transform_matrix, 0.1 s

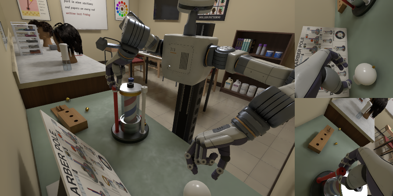R 590 -8 248, 0 0 -100, -13 -99 0, 17, tips 14 30 124, 24 62 126, 6 62 125, -10 43 56, -22 41 51. L 619 392 135, 36 13 -92, -33 94 1, 33, tips 15 -23 124, 23 -71 125, 6 -71 125, -10 -40 66, -21 -39 59. Base. Camera 932 446 470, -69 -58 -44, -66 75 5
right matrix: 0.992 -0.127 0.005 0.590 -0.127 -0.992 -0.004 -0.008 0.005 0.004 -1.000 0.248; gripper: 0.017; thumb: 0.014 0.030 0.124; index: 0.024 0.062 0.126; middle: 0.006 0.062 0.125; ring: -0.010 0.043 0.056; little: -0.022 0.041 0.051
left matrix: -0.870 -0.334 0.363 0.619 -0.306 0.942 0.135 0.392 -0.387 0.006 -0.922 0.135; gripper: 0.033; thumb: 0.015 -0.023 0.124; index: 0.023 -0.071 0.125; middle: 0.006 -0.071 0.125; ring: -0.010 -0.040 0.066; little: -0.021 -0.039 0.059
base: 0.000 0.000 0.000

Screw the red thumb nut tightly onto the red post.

right matrix: 1.000 -0.005 0.005 0.590 -0.005 -1.000 -0.004 -0.008 0.005 0.004 -1.000 0.248; gripper: 0.003; thumb: 0.014 0.029 0.124; index: 0.024 0.061 0.126; middle: 0.006 0.061 0.125; little: -0.021 0.041 0.051
left matrix: -0.870 -0.334 0.363 0.619 -0.306 0.942 0.135 0.392 -0.387 0.006 -0.922 0.134; gripper: 0.034; thumb: 0.016 -0.022 0.124
